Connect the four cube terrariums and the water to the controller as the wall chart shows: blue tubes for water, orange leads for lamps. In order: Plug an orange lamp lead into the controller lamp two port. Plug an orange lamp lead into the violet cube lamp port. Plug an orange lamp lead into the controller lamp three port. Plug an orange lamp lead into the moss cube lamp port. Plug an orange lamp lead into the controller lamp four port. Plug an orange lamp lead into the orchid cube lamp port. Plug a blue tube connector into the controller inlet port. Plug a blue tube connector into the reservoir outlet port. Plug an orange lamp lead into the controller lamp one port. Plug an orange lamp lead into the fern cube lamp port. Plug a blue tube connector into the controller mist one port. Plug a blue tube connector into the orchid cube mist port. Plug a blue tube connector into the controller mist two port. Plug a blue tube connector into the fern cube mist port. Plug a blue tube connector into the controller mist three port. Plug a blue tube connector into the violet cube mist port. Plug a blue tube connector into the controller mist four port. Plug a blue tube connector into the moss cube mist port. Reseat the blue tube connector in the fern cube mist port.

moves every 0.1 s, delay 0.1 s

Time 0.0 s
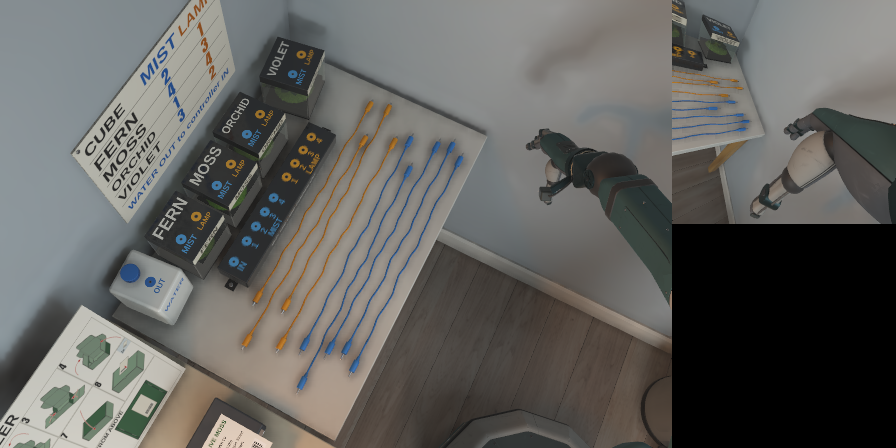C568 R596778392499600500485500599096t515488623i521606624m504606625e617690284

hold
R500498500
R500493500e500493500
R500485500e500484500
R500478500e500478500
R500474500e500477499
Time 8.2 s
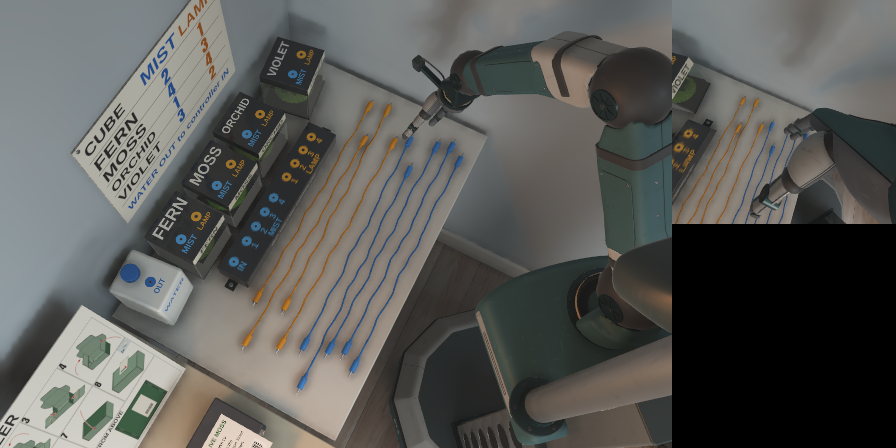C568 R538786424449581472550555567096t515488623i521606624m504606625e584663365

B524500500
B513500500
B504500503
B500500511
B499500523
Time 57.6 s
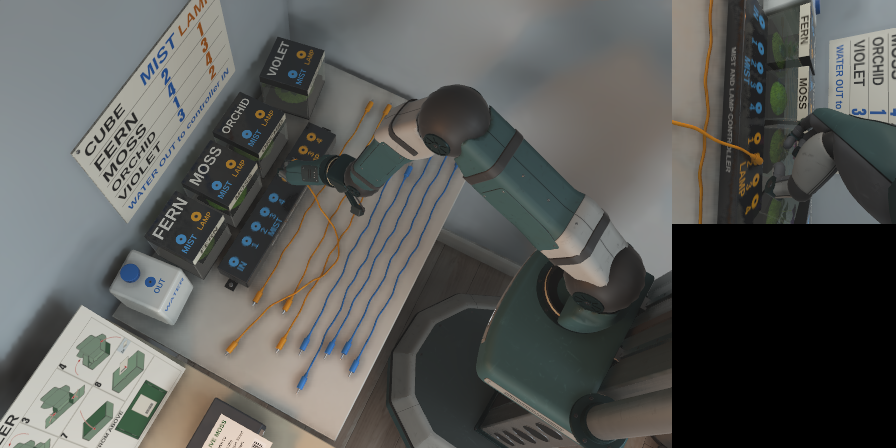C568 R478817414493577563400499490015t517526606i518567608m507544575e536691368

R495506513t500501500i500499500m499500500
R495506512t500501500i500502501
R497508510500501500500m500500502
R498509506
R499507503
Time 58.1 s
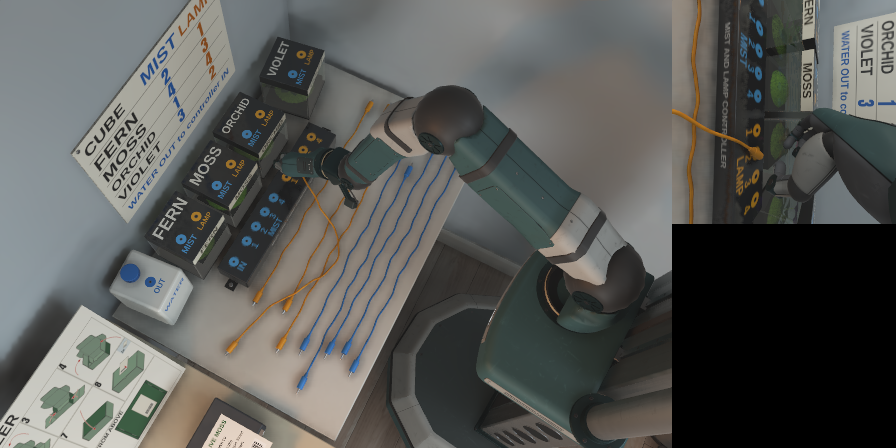C568 R476821420494577564400498493013t517527606i518567608m506543574e535696371

R500506501
hold
R500501500
hold
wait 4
R499504502500500501500
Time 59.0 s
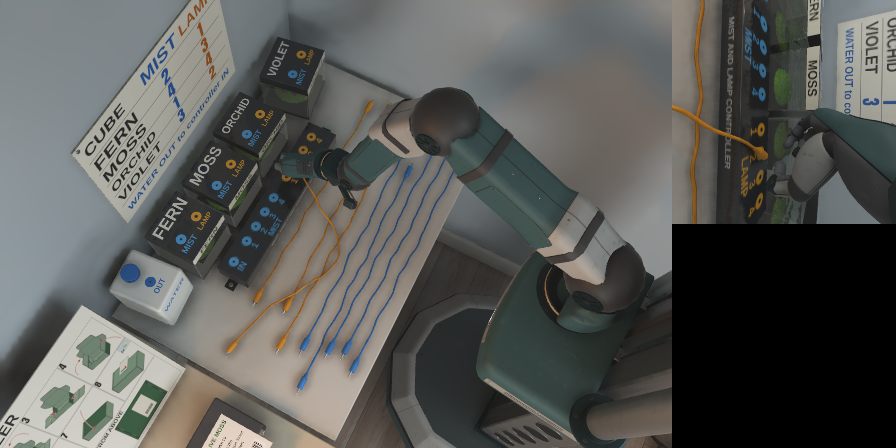C568 R475823420494577564400498493013t517527606i518567608m506543575e534699372

R498509505501501501500
R498515506500501501500
R498517505500501501500
R499516503
R500514501
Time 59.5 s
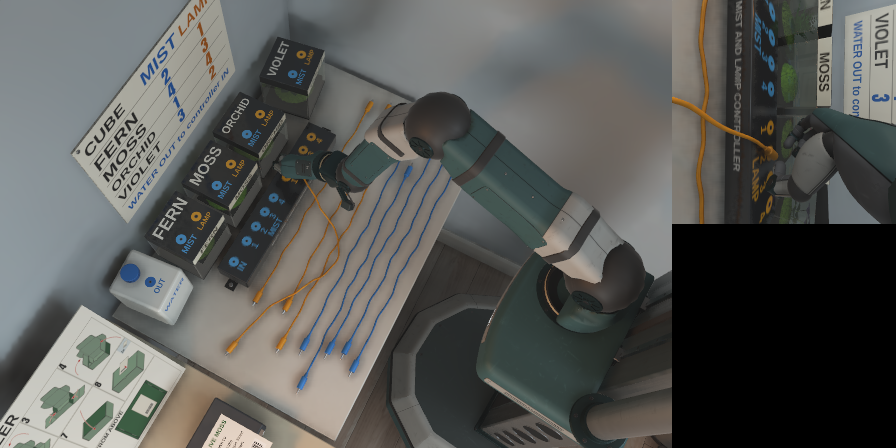C568 R474829422494577564400497494013t517527606i518567608m506543575e533704374

R500511500
R500507500
R500504500
R500501500
hold
Rt501500501
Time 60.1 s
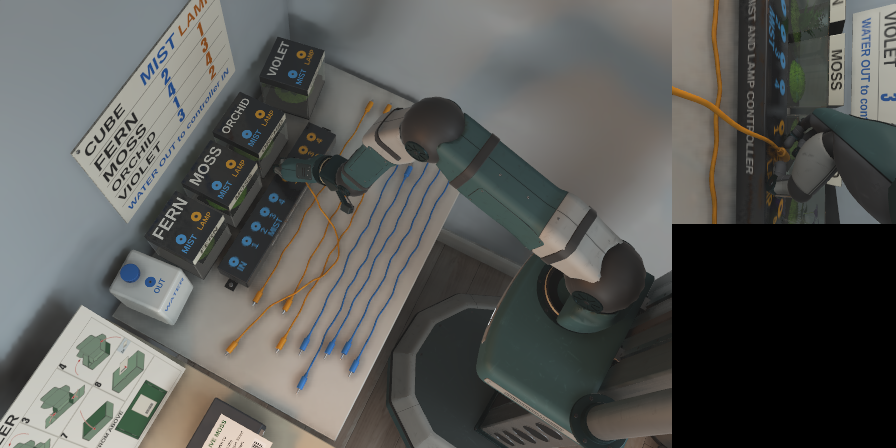C568 R474833423494576564400497494013t517527606i518567608m506543575e532709375

Rt501505501i500495500
hold
Rt501504500i500495500
Rt501502500i501495500
Ri501495500
Rt501502500i501495500
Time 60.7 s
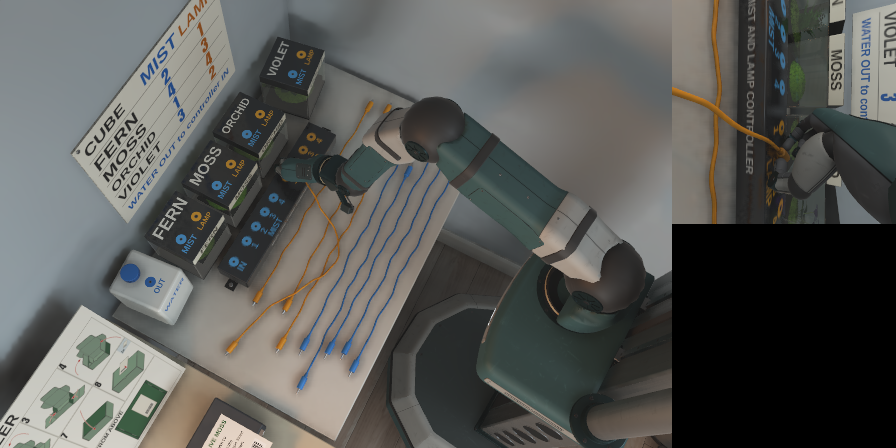C568 R474833423494576564400497494006t517532606i518562608m506543575e532709374

Rt500503500i500495500
Rt500501499i500497499
Rt501507496i501493495m500500497
Rt502512493i503488492
Rt502514493i503487491m500500497
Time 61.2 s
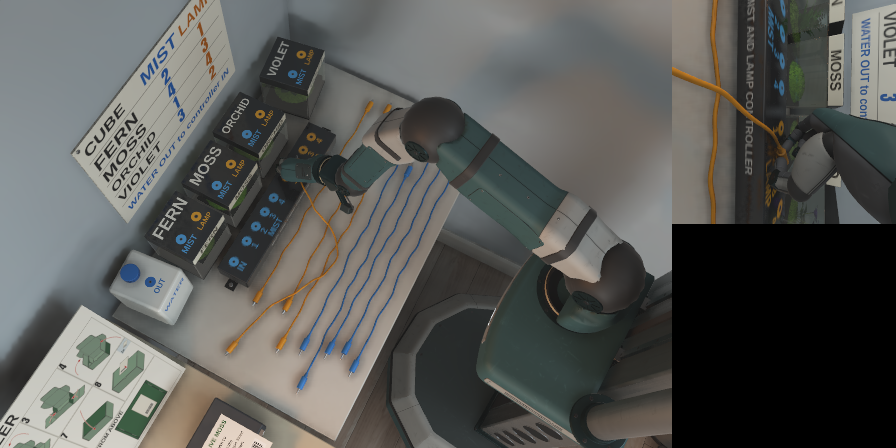C568 R474833422494576564400496494002t517533606i518558608m506543574e532709374

Rt501514493i502485491m500500497
Rm500500497
Rt502514493m500500497
Rm500500497
hold
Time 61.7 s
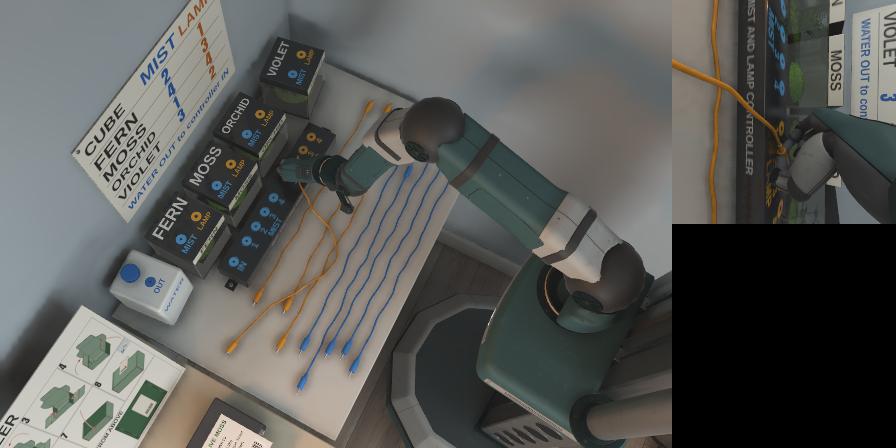C568 R474833422494577564400497494001t518534606i518558608m507543569e532709374

Rm500500497
hold
Rm500500497
hold
hold
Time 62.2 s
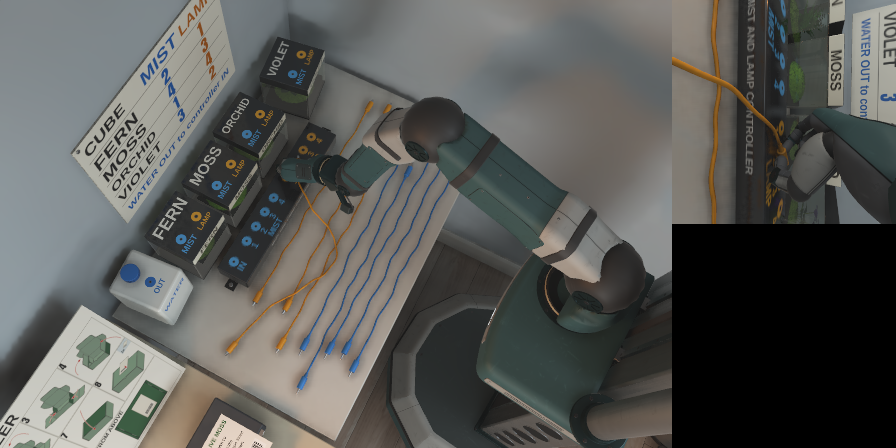C568 R474833422494576564400497494001t518534606i518557608m507543565e532709374

Rm500501499
hold
hold
R500488500
R500474500499501501500
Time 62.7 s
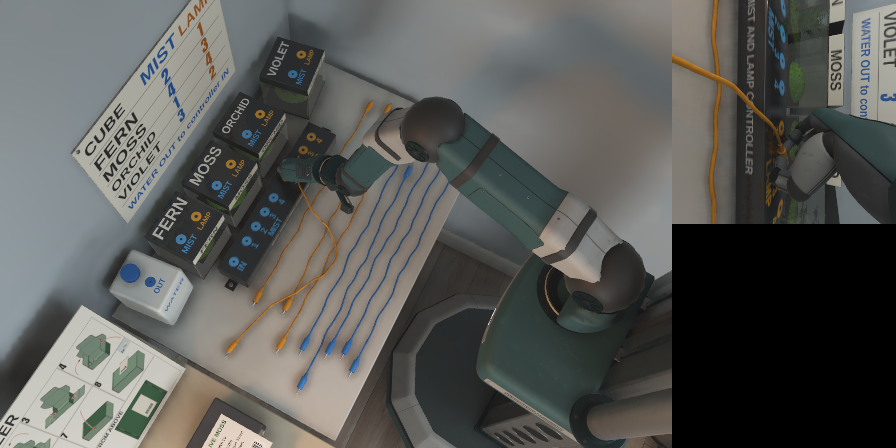C568 R474833422494576564400497494001t518534606i518557608m507544563e532709374

R500465501495506506500
R501466501490511510500t500510495i502488493m500501499
R501476502487514512500t499506497i501492495
R501487502485515513500i500493496
R501493501485515513500t500505498
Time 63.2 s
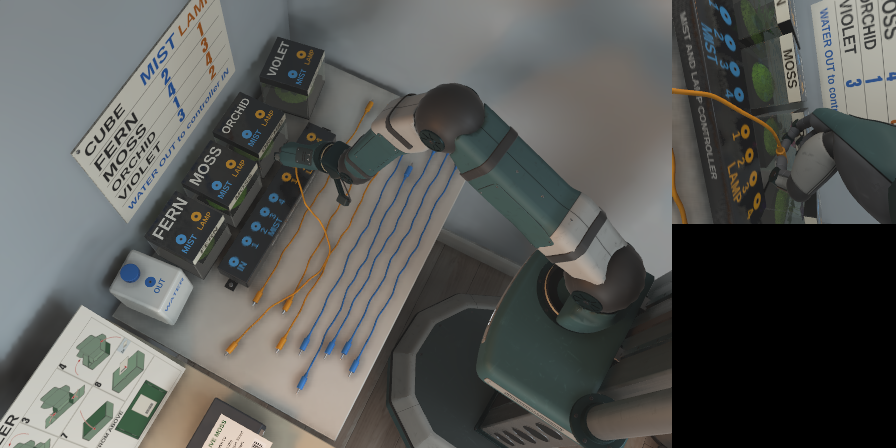C568 R474818422492583555402485509001t518534606i521557608m507545562e536696372

R501494501486515514500
R502495501486515514500
R502496501485515514500
R502496500485515514500
R502495500486514514500
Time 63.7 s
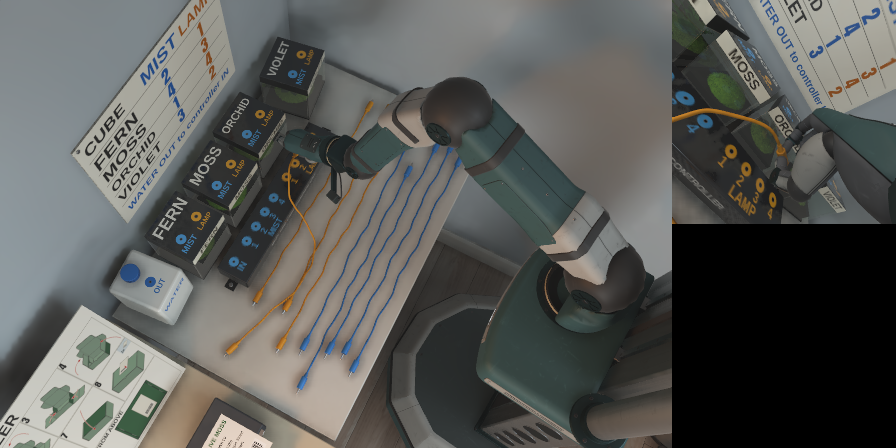C568 R475816422483593533415469542002t518534606i518557608m507545562e538694373

R502495501486514514500
R502496501486514514500
R502496500486514515500
R503496500486514515500
R503498500485514515500
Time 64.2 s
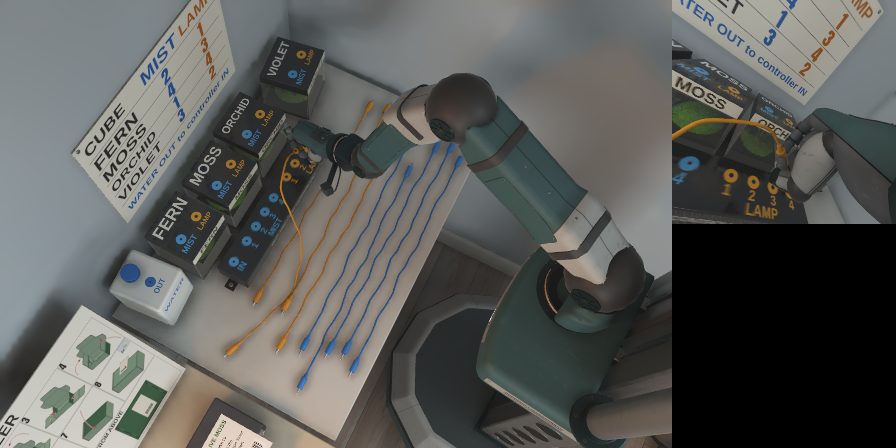C568 R475813421465592515438465570002t518534606i518557608m507545562e539694375

R503500499485514515500
R504502499485513515500
R505503499486513515500
R505504498485513515500
R504505497485513516500
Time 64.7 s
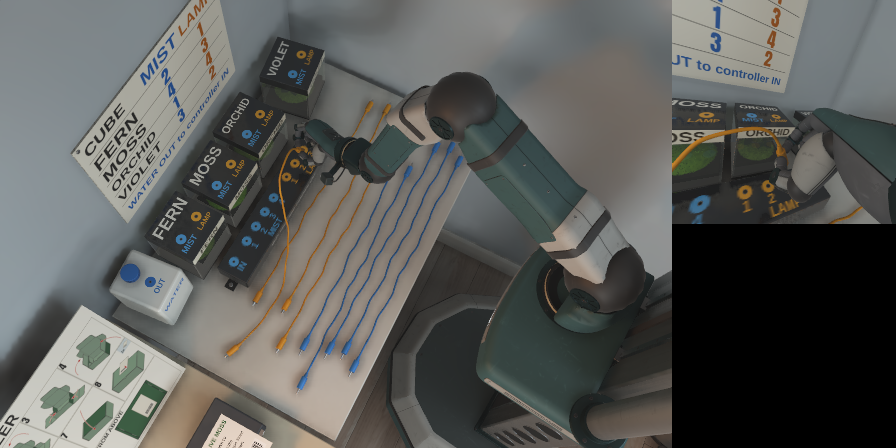C568 R476813420443582502467475591002t518534606i518557608m507545562e540695376

R503506498485513516500
R502509499486512515500
R496517504488510513500
R491524508490508511500
R489523509
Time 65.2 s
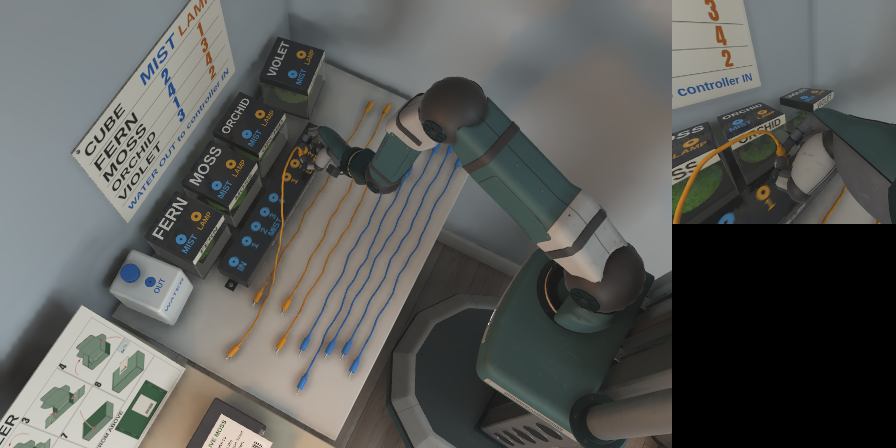C568 R476817420423564497492495600002t518534606i518557608m507545562e538702378

R491517508498501502500t500507496i502491494
R495510505t500509495i502489493
R499505503t500508496i502490494
Rt500506497i501492495
Ri502492495
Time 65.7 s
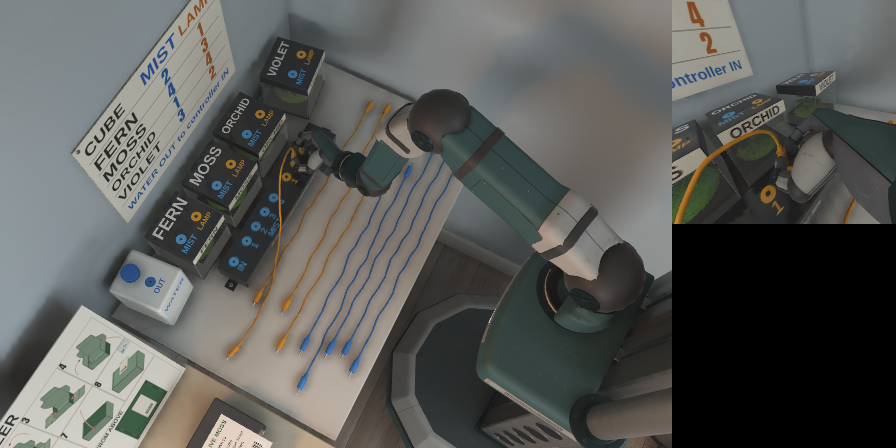C568 R471825423419559496496500600002t517534606i518557608m507545562e535712380

R500500500500500500500
hold
R500500500
hold
hold
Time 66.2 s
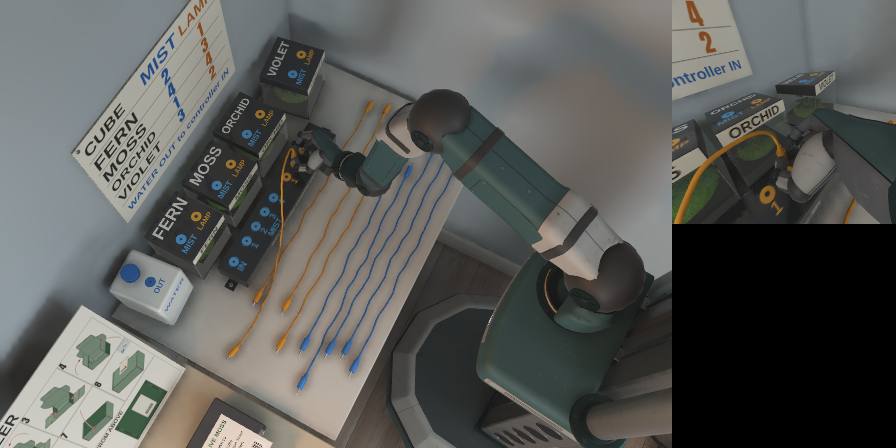C568 R471825423419559497496500600002t517534606i519557608m507545562e535712380

hold
R500504500501500501500
R501508500502500503500
R501509500
R501506500
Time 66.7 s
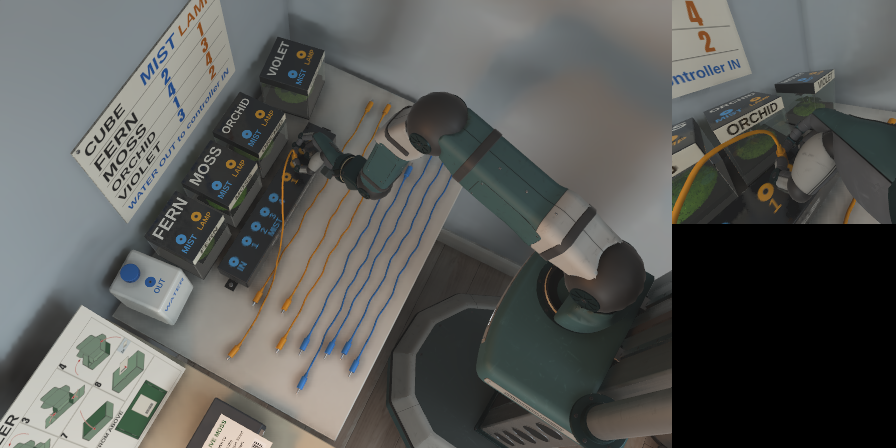C568 R472827423418557498496499600002t517534606i519557608m507545562e535714380

R501505500
R500504500
R500504500
R500504500
R500504500500500500500t501507497i501491495
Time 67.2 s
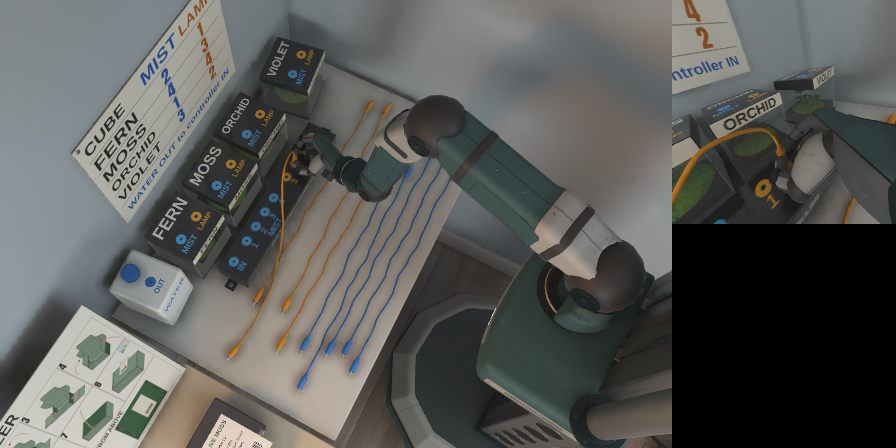C568 R472829423418557498496498600002t517534606i519557608m507545562e535717381

Rt501509496i502490494
Rt501511495i502488493
Rt501512494i502487492
Rt501514492i500487491
Rt501515492i500486490
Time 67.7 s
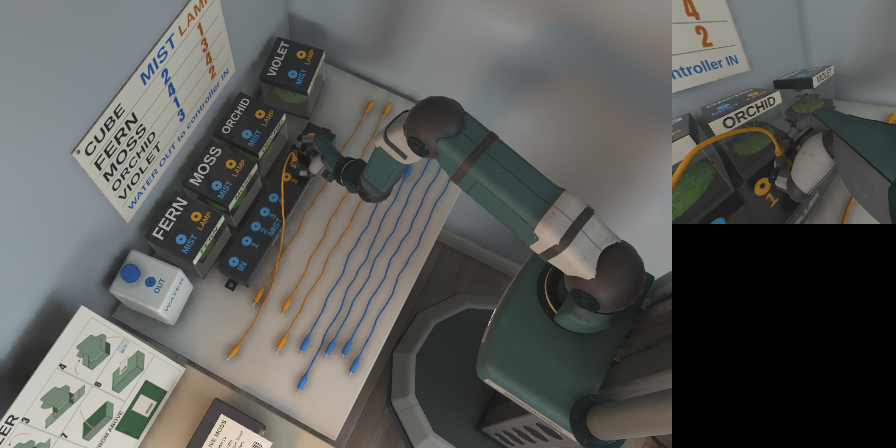C568 R472830423418557498496498600002t518534606i520557608m507545562e535718381

hold
hold
hold
hold
hold
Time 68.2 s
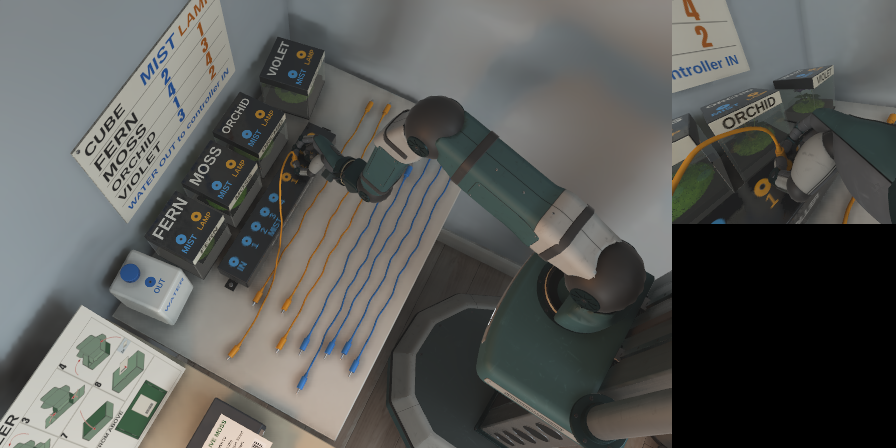C568 R472830423418557498496498600002t518534607i519557608m507545562e535718381

R500504500
R500506500t501517490i503484489
R500508499i503483489
R500509499
R500510498
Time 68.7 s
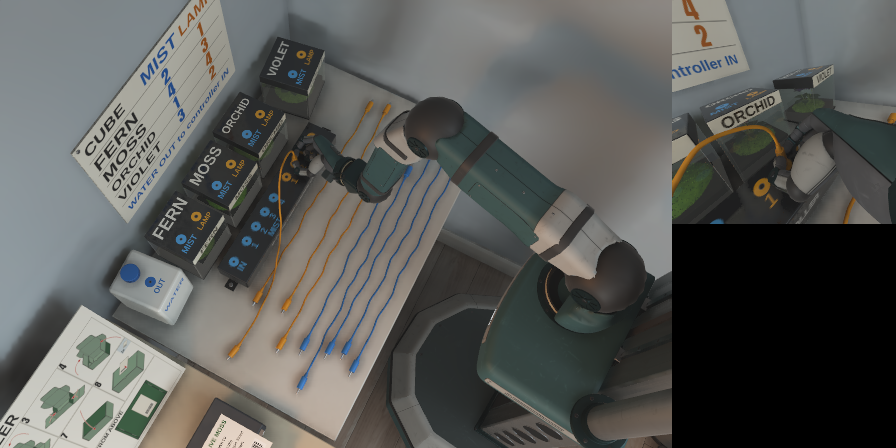C568 R472830423418557498496498600002t519534607i518557608m507545562e535719381

R501509498
R501509498
hold
hold
hold
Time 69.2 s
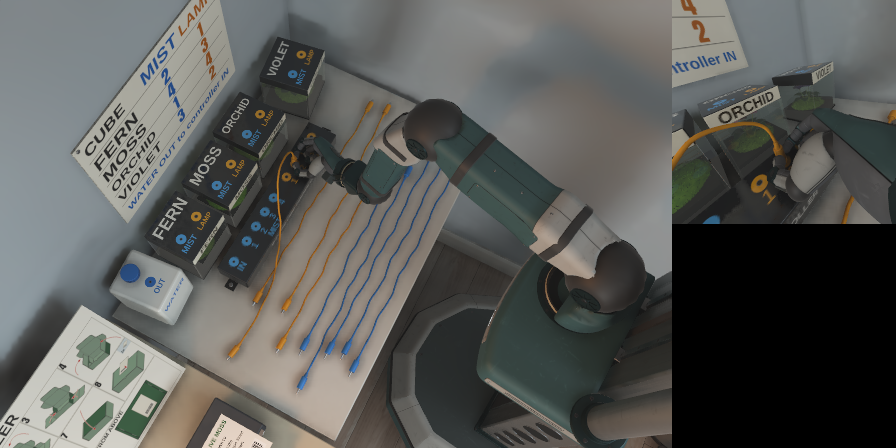C568 R472832423418557498496498600002t520534607i519557607m507545562e534720381

hold
hold
R500501498t499514492i503487492
R500498498t499505498i501495498
Rt500499500i500501500
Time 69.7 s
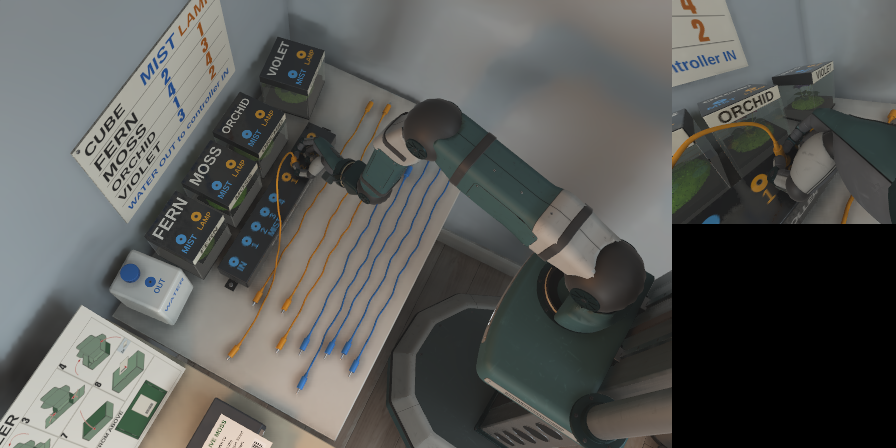C568 R472832423418557498496498600002t520534607i518557608m507545562e534720381

R500498499t501496501i500503499
Rt501494501i500505499
Rt499491500i499511500m500499505
Rt498495499i499509500m500498507
Rt497497499i499505500m500499508
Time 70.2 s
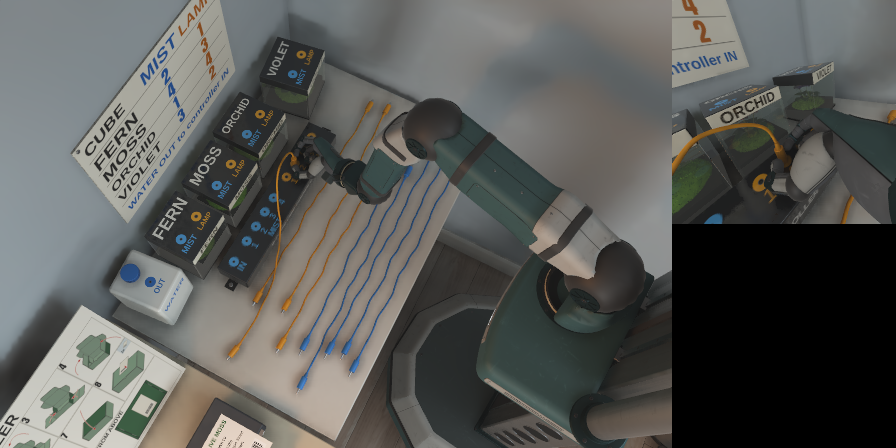C568 R472832423418557498496498600013t520527607i518565608m507544565e534720381

Rm500499507
Rt499500500m500500505
hold
hold
R511493500500501500500t500502500i500499500
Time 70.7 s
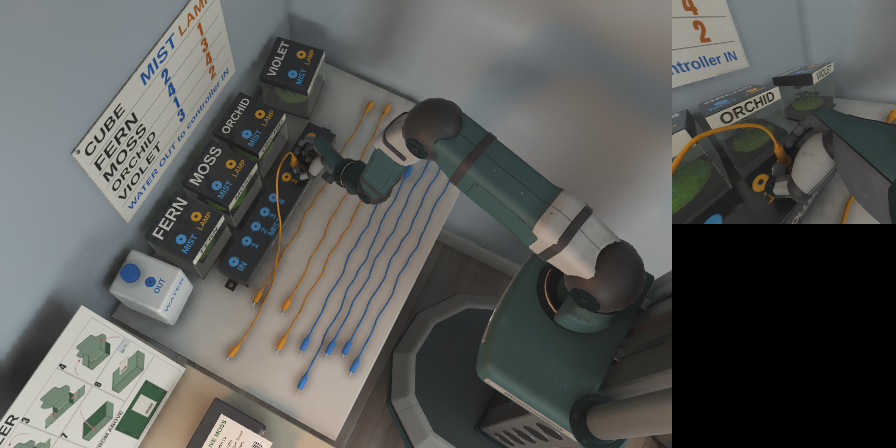C568 R472832423418557498496498600015t517526606i517568607m507543573e534720381

R523484500500503500500t500504499i501496499m500500499
R533476499500504500500t500502500i500499500m500500501
R539472497500505500500t500504499i500497499m500500498
R541470493500505500500t500499500i500501501m500500501
R538470487500504500500
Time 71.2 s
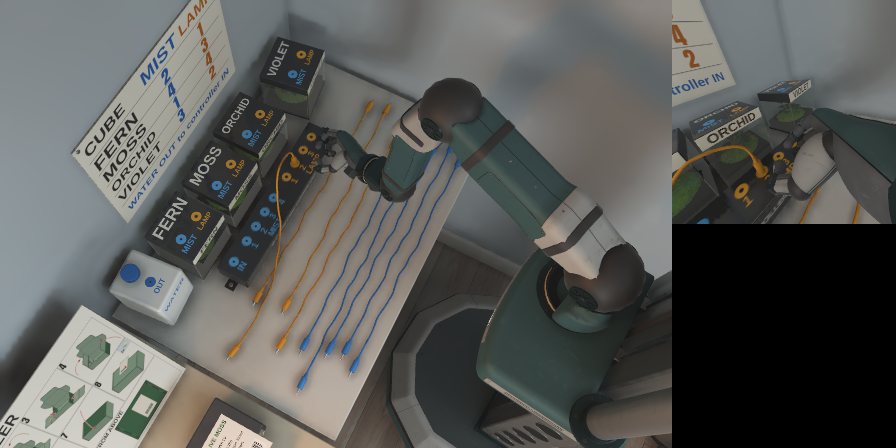C568 R487821422418557503503498600010t518529606i518565607m507543573e539709383

R524473474500499499500
R508478461501494497500
R493484454501490495500
R484487451501488495500
R481488451500487495500
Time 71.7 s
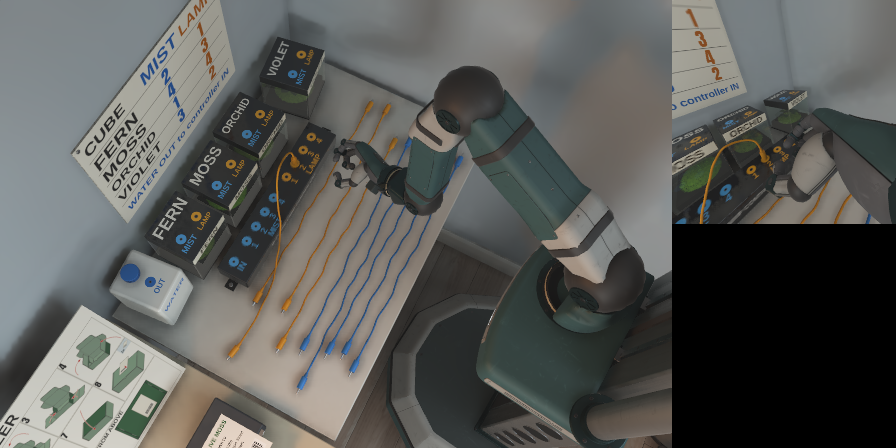C568 R494809405421561498495497600012t517527606i518567608m507543574e542693377

R480489451501486494500
R479490450501486494500
R479490450501485495500
R478492450502485495500
R477495451502485495500
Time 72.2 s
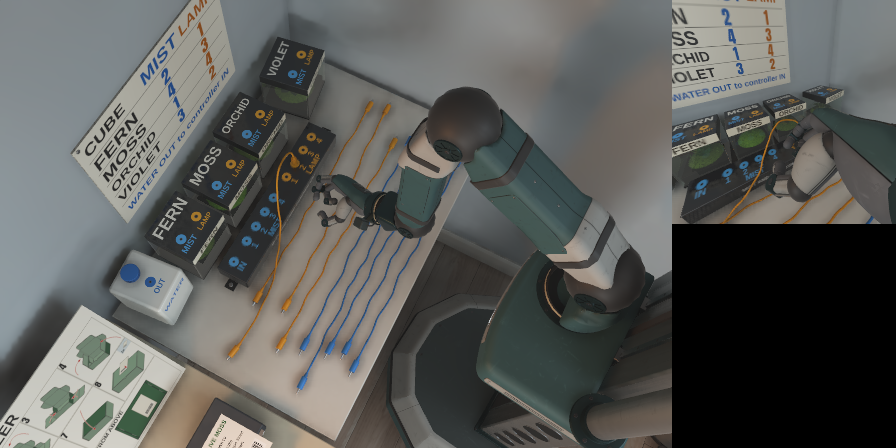C568 R485804380430569481470496595012t517527606i518567608m507543574e538684362

R475500452502485495500
R472505453502485495500
R470510455502485495500
R469514457502486495500
R469516458503486495500
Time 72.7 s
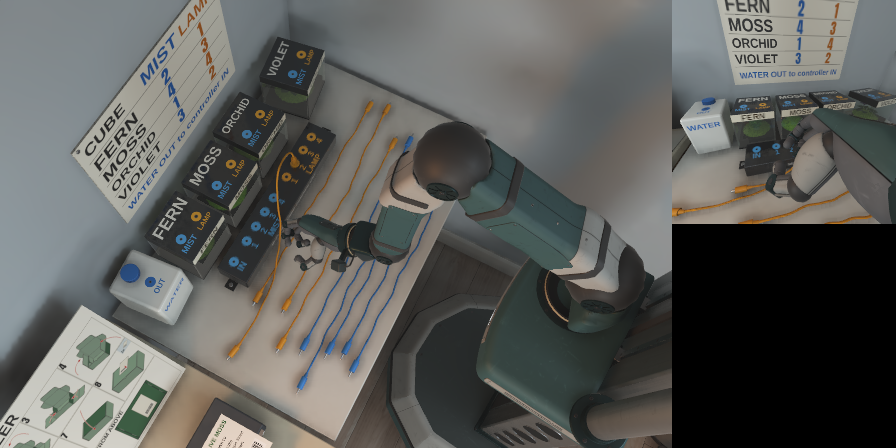C568 R473807355444576467445496584012t517527606i518567608m507543574e532682348

R469517459503487495500
R469517459503487496500
R470518459503488496500
R470521460503488496500
R472524463503489497500
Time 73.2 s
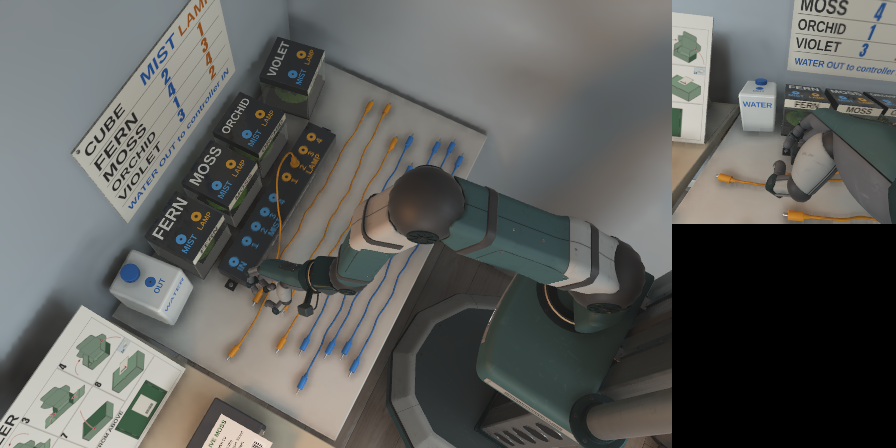C568 R457816333459582460427497568012t517527606i518567608m507543574e525690336

R478529471502492498500
R486532481501495498500
R493528490501497499500
R498521497
R500512500
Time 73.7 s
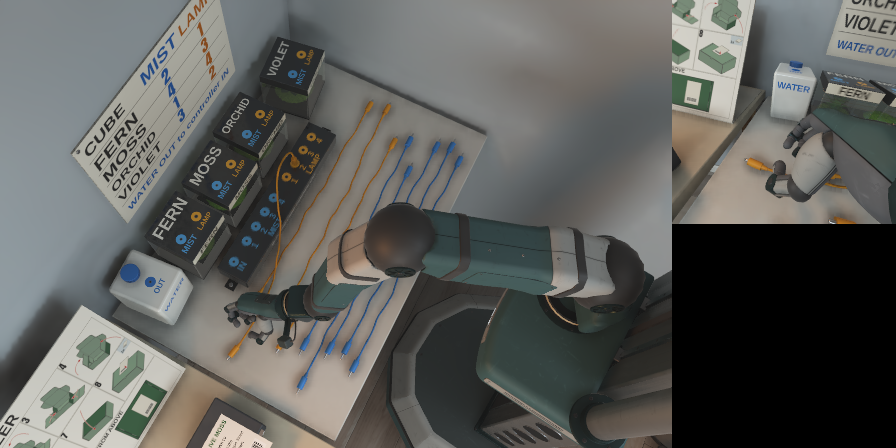C568 R449831322467585458419498559012t517527606i518567608m507543574e518704328

R501506501
hold
hold
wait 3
R497502496
R494504493499499500500
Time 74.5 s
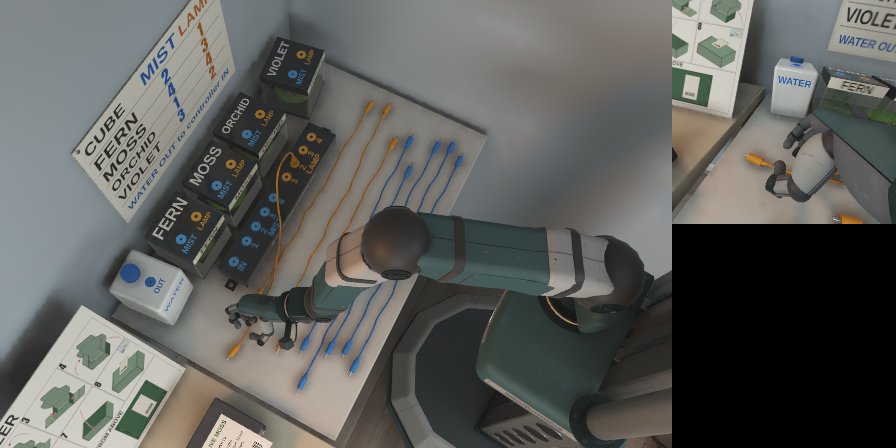C568 R450834322467585458419498559012t517527606i518567608m507543574e517707328

R491506489500498499500
R489508487500498499500
R489511488499498499500
R492514490
R495514493
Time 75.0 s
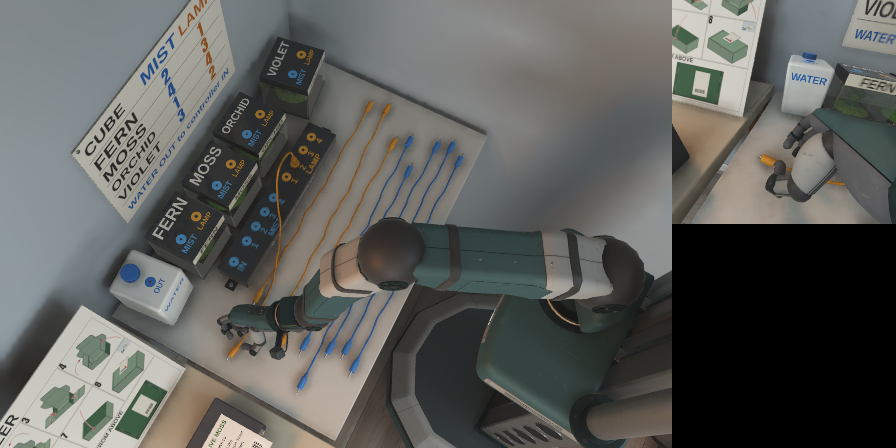C568 R445837316469585457418499557012t517527606i518567608m507543574e515712325

R498513497500499500500
R499510499
R500508500
hold
hold
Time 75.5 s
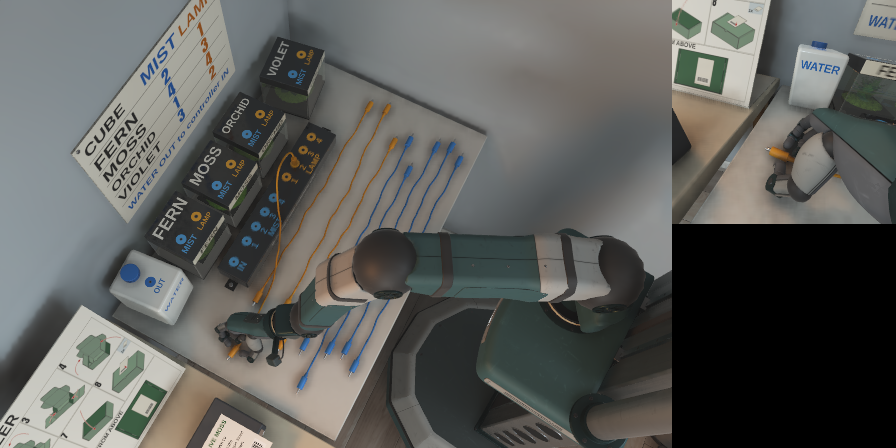C568 R444844314470585456417500556012t517527606i518567608m507543574e514718324

hold
hold
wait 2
R500501500t500505500i500495500
hold
Ri500495500
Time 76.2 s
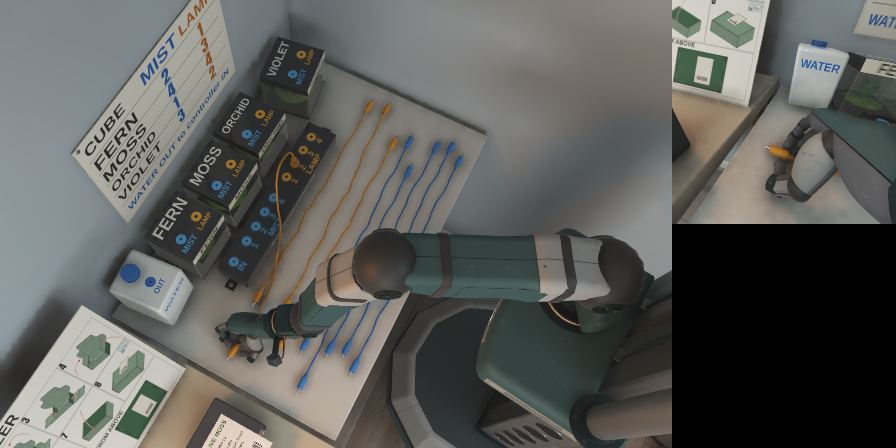C568 R444844314470585456417500556011t518528606i518566608m507543574e514718324

Ri501495500
Ri501495500
Rt500501500i501495500
Rt499503500i500495500
Rt500501500i500498499
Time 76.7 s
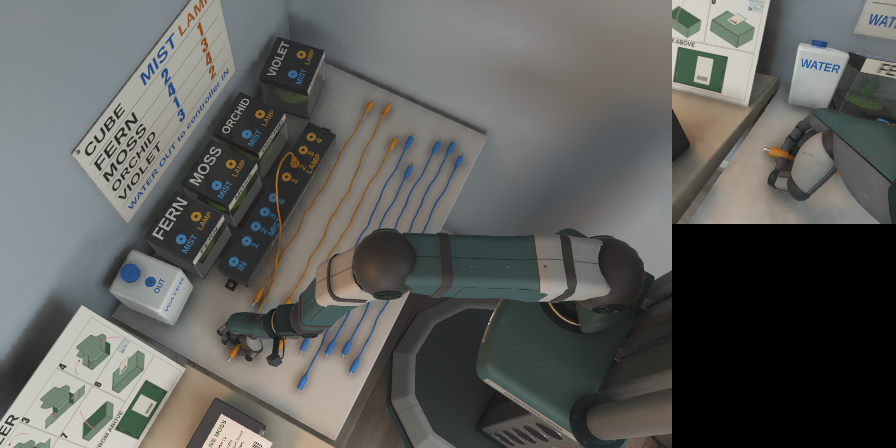C568 R444844314470585456417500556003t518533606i519558608m507543574e514718324

Rt500508496i501492495m500500498
Rt502514493i503487492m500500497
Rt502516492i503486491m500500497
Rt501513493i502487493m500500497
Rt501512494i502488494m500500497
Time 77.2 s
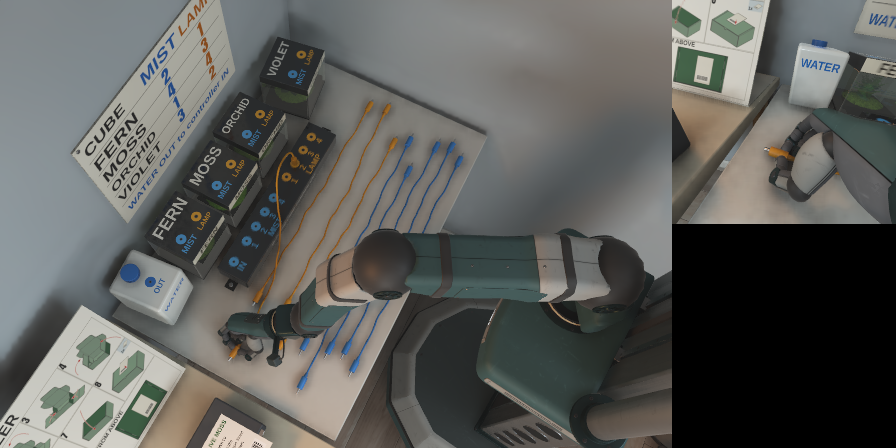C568 R444844314470585456417500556001t518534606i519556607m507544572e514718324

Rt501510495i501490495m500500497
Rt501512494i499488493m500500497
Rt502513492i499487491m500500497
Rt502515492i502486491m500500497
Rm500500497
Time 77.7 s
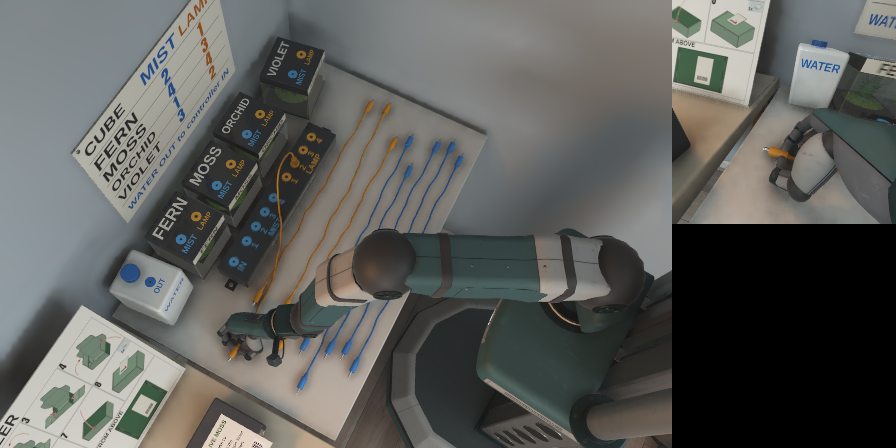C568 R444844314470585456417500556000t518535606i519556608m507544567e514718324

R500499500m500500497
R500487501m500501498
R501473502t501513493i502487492
R506459509503499501500t500509496i501491495m500501499
R511454517506497501500t501506497i501493496m500501499
